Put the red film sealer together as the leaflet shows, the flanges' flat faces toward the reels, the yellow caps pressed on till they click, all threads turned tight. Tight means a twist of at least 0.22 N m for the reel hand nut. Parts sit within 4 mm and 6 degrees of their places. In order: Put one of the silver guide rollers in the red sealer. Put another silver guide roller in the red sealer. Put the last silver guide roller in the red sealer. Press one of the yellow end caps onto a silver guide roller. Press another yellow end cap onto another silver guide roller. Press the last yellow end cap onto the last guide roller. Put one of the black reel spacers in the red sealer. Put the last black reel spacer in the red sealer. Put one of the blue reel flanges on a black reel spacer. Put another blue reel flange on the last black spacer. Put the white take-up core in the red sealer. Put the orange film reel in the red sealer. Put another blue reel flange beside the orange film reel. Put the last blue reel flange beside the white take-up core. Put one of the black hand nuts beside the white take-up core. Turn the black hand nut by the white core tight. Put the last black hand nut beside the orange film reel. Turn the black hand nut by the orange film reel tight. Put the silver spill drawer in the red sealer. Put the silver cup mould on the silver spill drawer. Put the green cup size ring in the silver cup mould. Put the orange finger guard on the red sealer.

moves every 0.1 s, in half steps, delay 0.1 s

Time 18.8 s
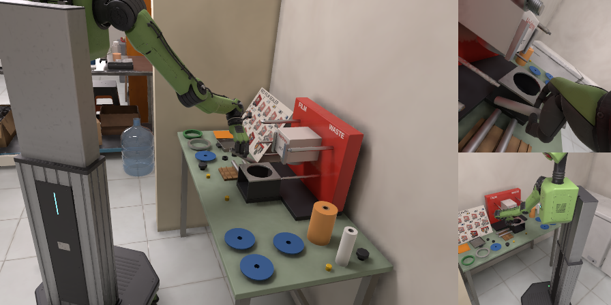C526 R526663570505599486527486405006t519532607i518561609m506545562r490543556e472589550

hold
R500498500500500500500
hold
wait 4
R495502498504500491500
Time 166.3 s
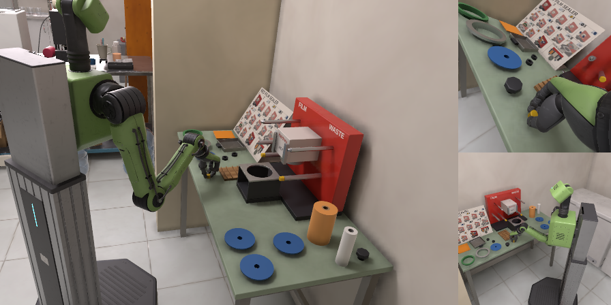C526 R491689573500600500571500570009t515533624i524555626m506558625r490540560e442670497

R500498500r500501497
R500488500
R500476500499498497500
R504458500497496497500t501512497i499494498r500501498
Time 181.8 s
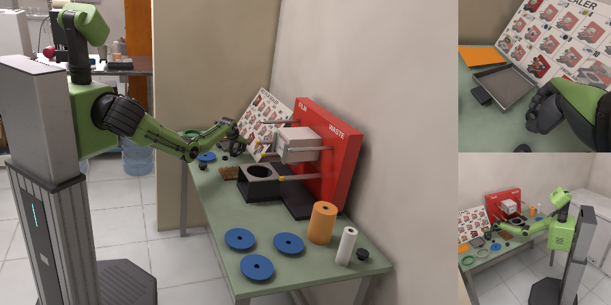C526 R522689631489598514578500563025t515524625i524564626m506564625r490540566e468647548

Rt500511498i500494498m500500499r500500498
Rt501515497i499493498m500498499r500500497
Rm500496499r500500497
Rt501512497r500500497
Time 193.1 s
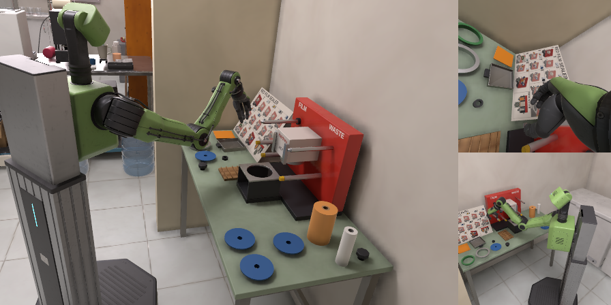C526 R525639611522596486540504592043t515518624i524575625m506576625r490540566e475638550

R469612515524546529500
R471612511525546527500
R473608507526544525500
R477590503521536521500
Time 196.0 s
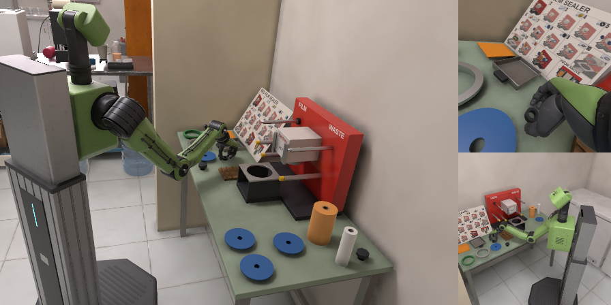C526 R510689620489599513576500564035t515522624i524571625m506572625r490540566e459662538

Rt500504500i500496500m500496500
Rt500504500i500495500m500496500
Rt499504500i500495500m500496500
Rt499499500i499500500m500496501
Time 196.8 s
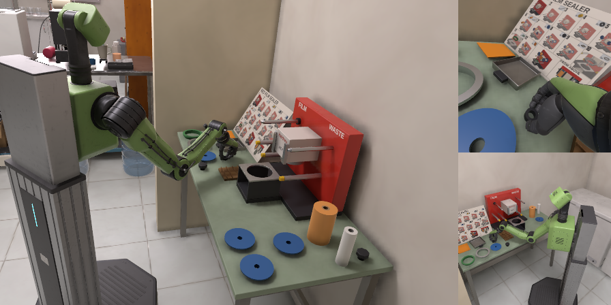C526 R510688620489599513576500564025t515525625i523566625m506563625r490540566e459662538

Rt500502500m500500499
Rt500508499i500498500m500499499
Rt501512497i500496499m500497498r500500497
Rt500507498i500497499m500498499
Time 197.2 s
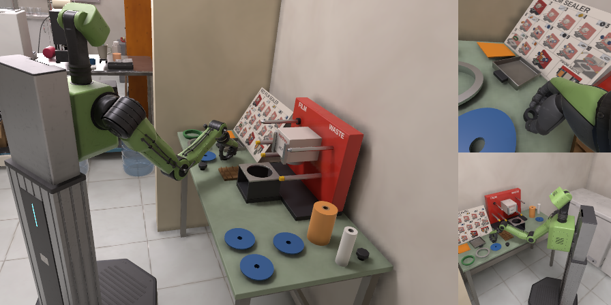C526 R510689620489599513576500564022t515526625i523566625m506562625r490540566e459662538

Rt500506498i500497499m500497499r500500497
Rt500507499i500496499m500496499r500500497
hold
Rr500500497
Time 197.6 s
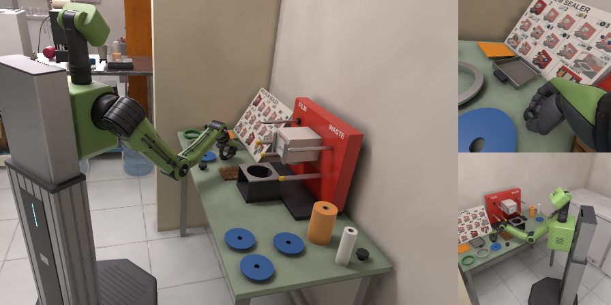C526 R510689620489599513576500564021t515527624i524565625m506561625r490540561e459662538

hold
R499494502r500501498
R497484501
R500466500503500499500
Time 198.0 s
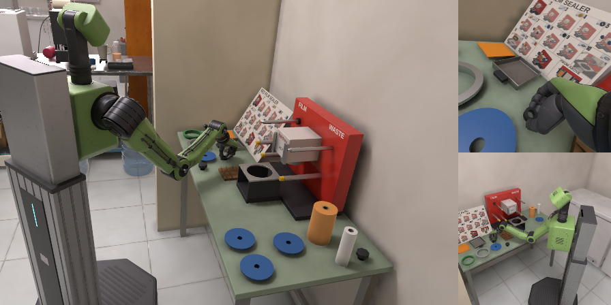C526 R510688620489599513576500564021t515527625i524565625m506561625r490541558e459661538

R505446498505500494500r500501499
R516450494516498483500
R525478487530498467500
R526494477539496458500t500508498r500501499
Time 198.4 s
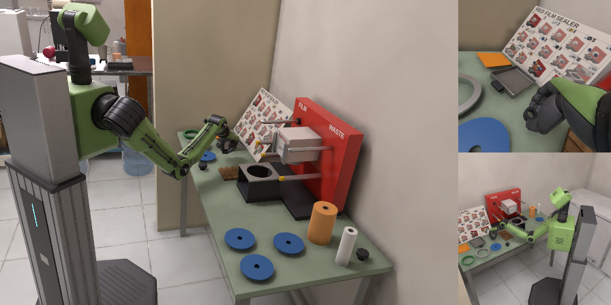C526 R513678619498598522575487564021t515527625i524565625m506561625r490542557e458665533

R522488470540494455500t501509497i499496499m500496498
R514466469539492452500t501510497m500495498r500501499
R506440468539492452500t501511498i499495499
R496418465539492452500
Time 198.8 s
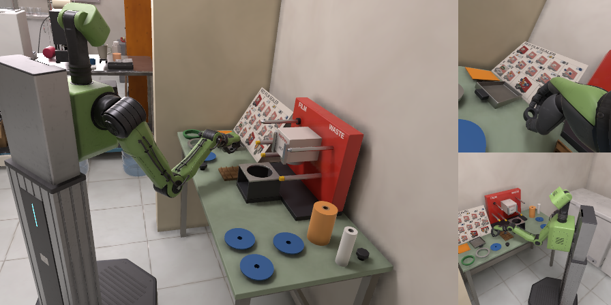C526 R518672614528582549560445558021t515527624i524565625m507561625r490543556e454674516

R490402465539492452500
R482392463540490450500
R475390462540490450500
R467400461537488451500
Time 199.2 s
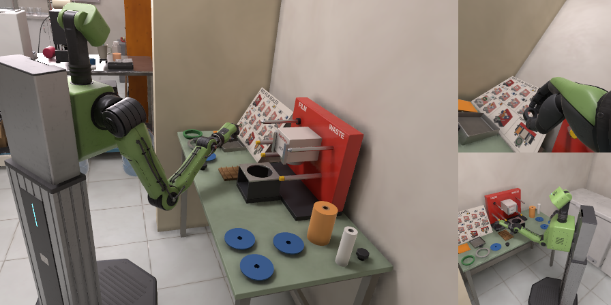C526 R516649607549550571530413540021t515528625i524565625m507561625r490543556e453677503

R460410458537488453500
R457426459534488458500
R460444462531488466500
R472468474521492477500
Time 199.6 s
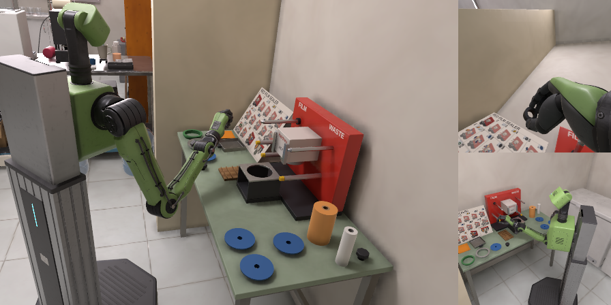C526 R507630599552513584497401517021t515528625i524565625m507561625r490543556e454677494

R488486488509496489500
Rt501508498i499496499
Rt500507498m499496499
hold
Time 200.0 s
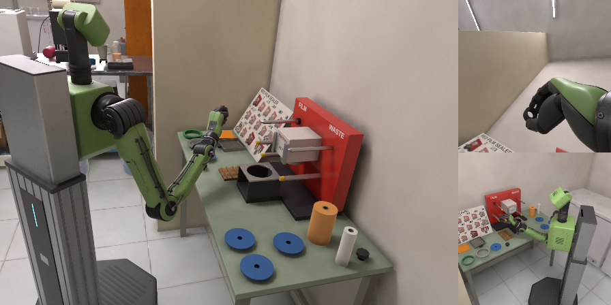C526 R505626596551503586489401510021t516527625i523565625m507561625r490543556e454677492

Ri500497499 B498500496
B493500483
B486500465
B480501448
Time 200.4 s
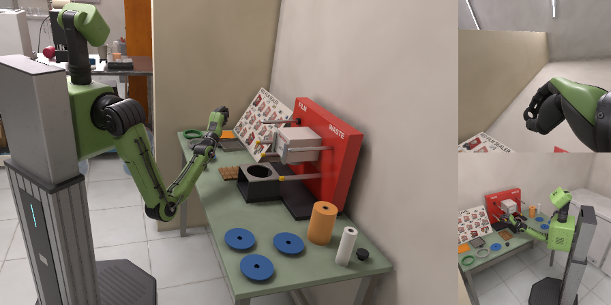C526 R506627594552503585489401510021t515527624i524565625m506561625r490543556e453677490

R498498495501500498500 B476501439
B475501437
B476501441
B480501450
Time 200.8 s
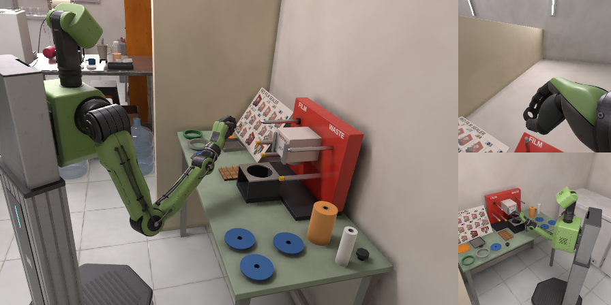C526 R514626559568503574490401512021t515527624i524565625m506561625r490543556e441677465

B486501465
B494500483
R502502505 B505500490
B519500480
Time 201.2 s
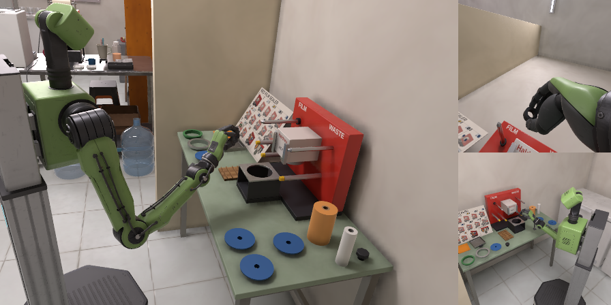C526 R515626542574502567492401513021t515527624i524565625m506561625r490543556e436677458

B533499461
B544498446
B551497439
B552497438
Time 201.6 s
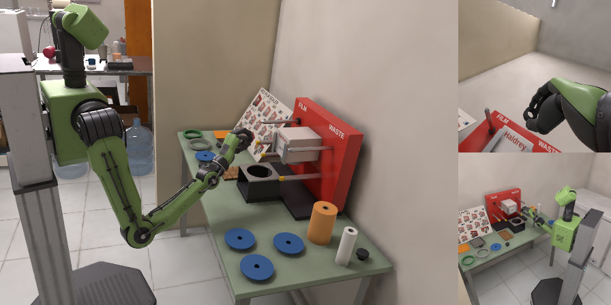C526 R533626532582503557493401514021t515527624i524565625m506561625r490543556e445677459

B547498443
B538499455
B524499470
B510500487
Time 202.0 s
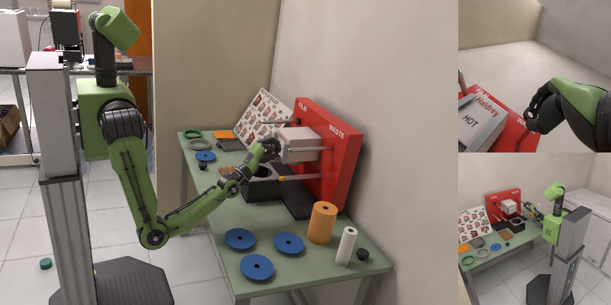C526 R554627517590503544496401515021t515527624i524565625m506561625r490543556e454677458

hold
hold
hold
hold
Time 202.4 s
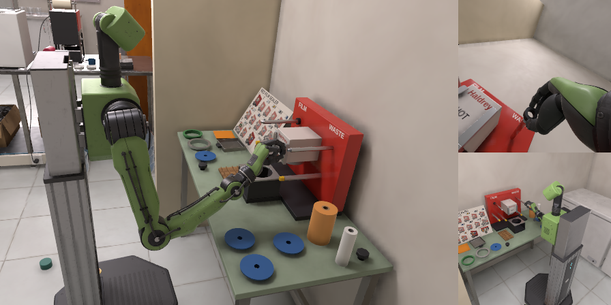C526 R555626515590502543496401515021t515527624i524565625m506561625r490543556e454677458

hold
hold
hold
hold
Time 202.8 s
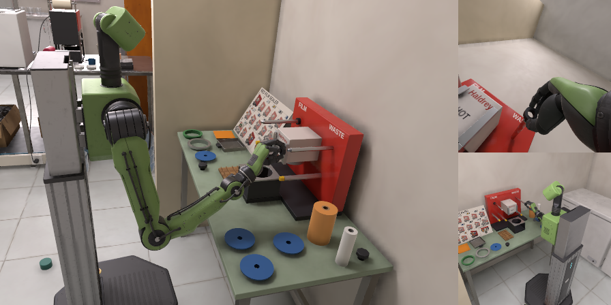C526 R555626516590503543496401515021t515527624i524565625m506561625r490543556e454677458

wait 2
R502498501495504496500
R504496500491510491500
R510498502
R515500505502502501500
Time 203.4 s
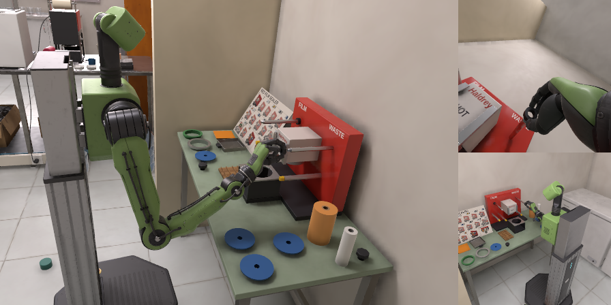C526 R556626515592501539493402519021t515527624i524565625m506561625r490543556e455677460

R517500506505500502500
R517500506
R517500506504500500500
R517500506
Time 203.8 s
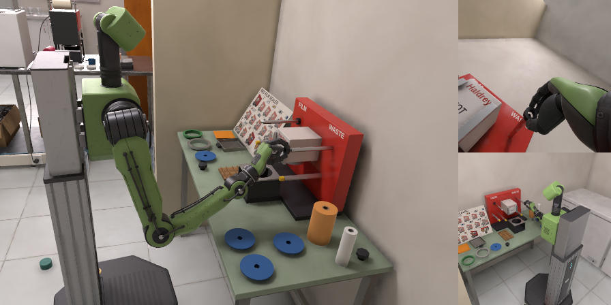C526 R559626516592501538494402517021t515527624i524565625m506561625r490543556e457677462

R511500505504500502500
R504500506
R501498503
R503496499
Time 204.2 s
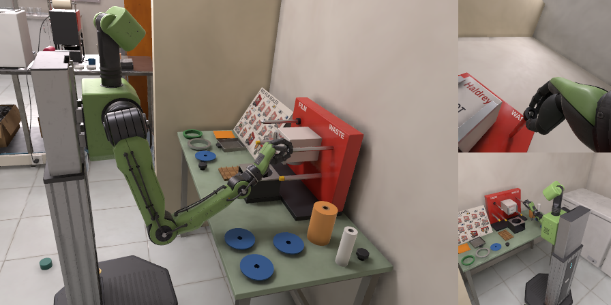C526 R561626517592500538494401514021t515527624i524565625m506561625r490543556e459677465

R502496496
R502498496498500499500
R502500496t501509498i499496499m500496498
R501502498t500510498i499495499
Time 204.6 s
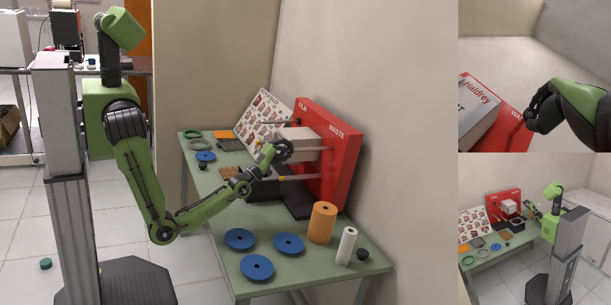C526 R562626517592500538494401515021t516527624i524565625m506560625r490543556e459676463

R500504500t500511497
R499504502t500512497i499493498m500495498
R500504504502500501500t499508499i499495499m500496499
R502502505
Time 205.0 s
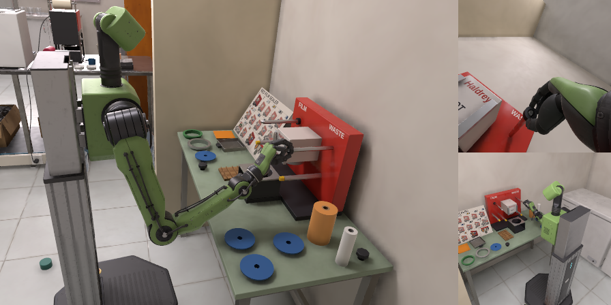C526 R562626517592500538494401514020t516528624i524565625m506560625r490543556e459676464

R511500505504498502500
R520498505507496503500t501509498i499494499m500495498
R529498504514490504500t501508498i499495499m500496498
R531500505521486507500
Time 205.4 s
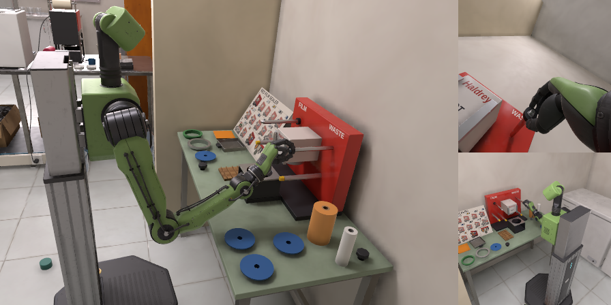C526 R565626518591500540496401510020t515527625i523565626m506560625r490543556e462675466

R531500505523482508500
R530502507525482507500
R530502507526480505500
R532502506526480505500
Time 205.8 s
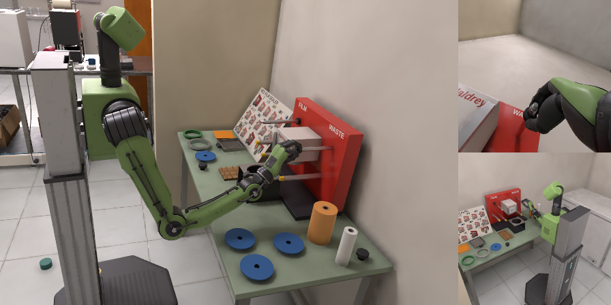C526 R571626519585496552501400491020t515527625i523565626m506560625r490543556e468673469

R536502508526482505500
R541504512524484504500
R553502515519490502500t500510497
R560500518512498503500t500511497i499495498
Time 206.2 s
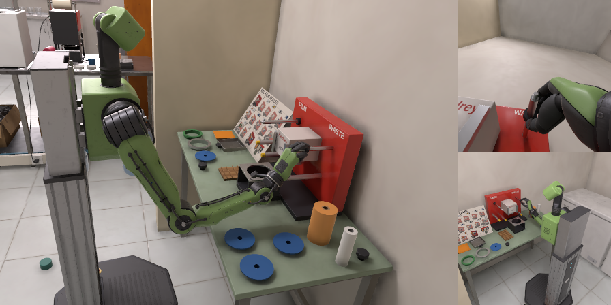C526 R579627521578487561506404473021t515527625i523565626m506561625r490543556e477669475

R562500519507500503500t500512497i499494498m500496499
R558500517505500502500m500495499
R554500518505500502500
R548500515505500502500t500510498i500495499m500496499
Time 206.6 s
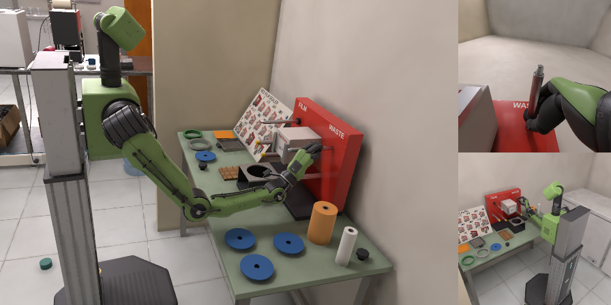C526 R592627525578485561507406467020t515527624i523565625m506560625r490543556e488660482

R540500514504500502500t501511497m500495498
R533500510504500502500t501512497i499494498
R526500510
R521500507502500501500
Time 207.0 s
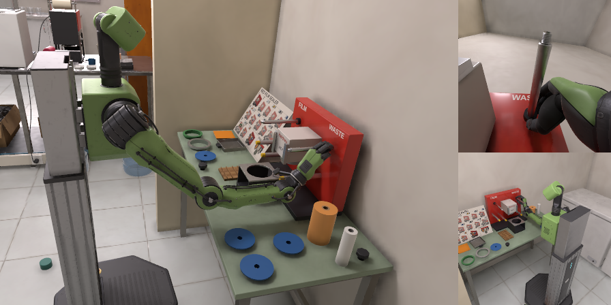C526 R601627527578483560508407464020t514527624i523565625m506560625r490543556e495652487

hold
hold
hold
R502502501
hold
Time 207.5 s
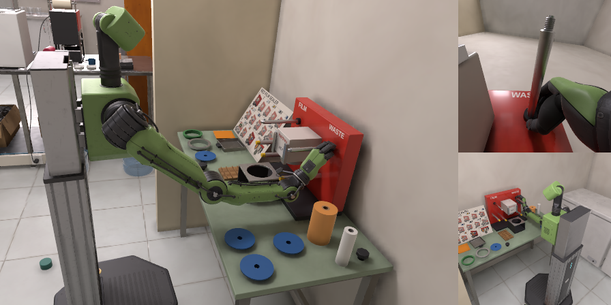C526 R602627528578483560508407463020t514527624i523564625m506560625r490543556e496651487

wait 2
Rt501511498i500495499m500496499
Rt501504499i500498500m500498500
Rt500499500i500501500m500501500
Rt500498500i499502500m500502500
Rt500497500i500503500m500504500
Rt500497500i500504500m500505501
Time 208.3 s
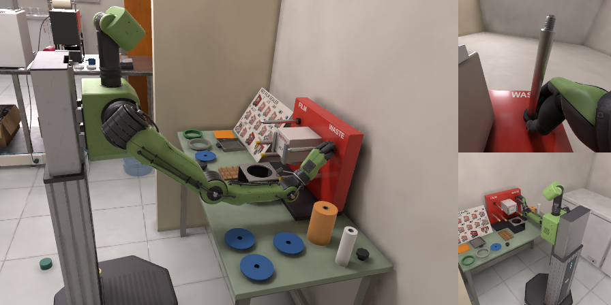C526 R602627528578483560508407463025t514524624i523567625m506561624r490543556e496651488

Rt500494500i500507500m500514501r500499504
Rt501496500i500505500m500516502r500498506
Rt501498500m500515502r500498507
Ri501501500m500511502r500499505
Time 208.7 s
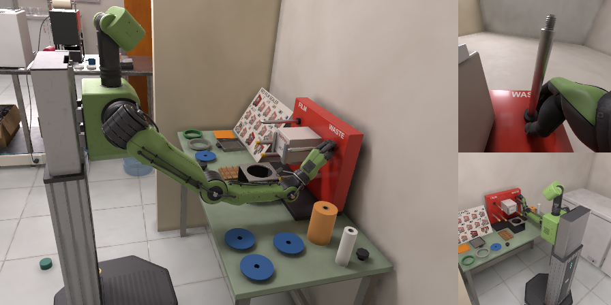C526 R602627528578483560508407463038t515520624i523573625m506573624r490541562e496651488

Rm500509502r500499503
R494500495r500500502
R484500486
R475506473497498501500m500498500r500500501
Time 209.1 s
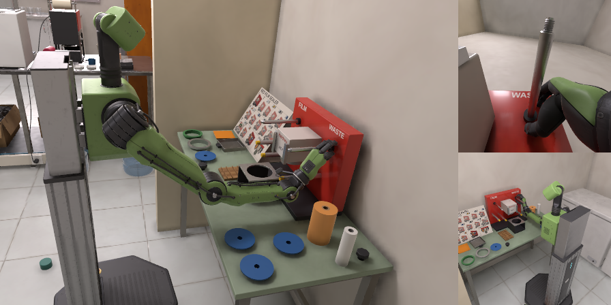C526 R601627527578483561508407463043t515519624i524573625m506581626r490540566e495653486

R467510461495498502500m500494500
R469512451489502510500m500493499
R475512443482504520500
R478514446479508528500
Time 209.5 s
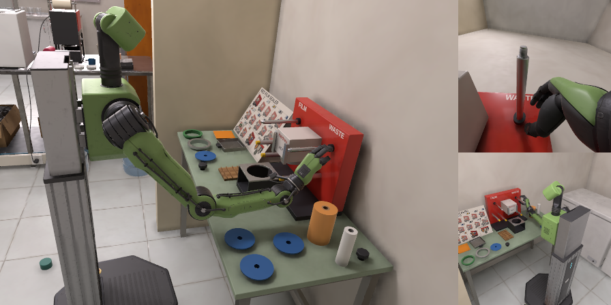C526 R595630516579495561516406471039t515519624i524573625m506574625r490540566e485663474

R479516455477510531500
R477522463478510534500
R474526466480512535500
R466532467479512537500
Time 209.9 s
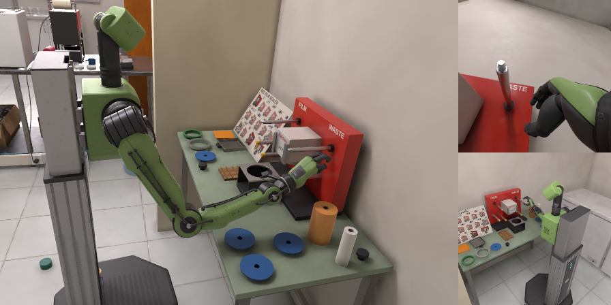C526 R589636507581525553538409485039t515519624i524573625m506574625r490540566e477667460

R459538470480512539500
R451546471484512541500
R444550473486514542500
R445550475489512539500
